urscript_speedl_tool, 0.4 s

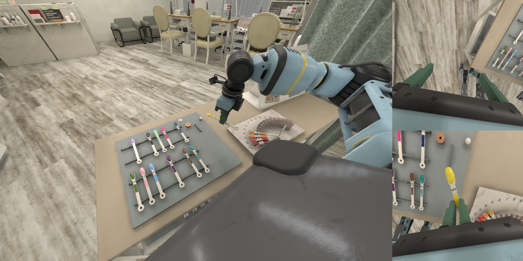R 109 355 390, -6 100 4, 57 0 82, 9. L -404 189 -24, 0 100 0, 79 0 61, 110. Base. Head -37 47. Camera 490, 0 73 68, 100 0 0

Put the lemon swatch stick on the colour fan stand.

speedl(in_tool([-0.161, 0.173, -0.010, 0.02, 0.04, -0.23]), a=5) # right
rq_move(255) # right
speedl(in_tool([0.000, 0.000, 0.000, 0.00, 0.00, 0.00]), a=5) # left
rq_move(0) # left
set_base([0.000, 0.000, 0.000])
set_head([0.00, 0.00])
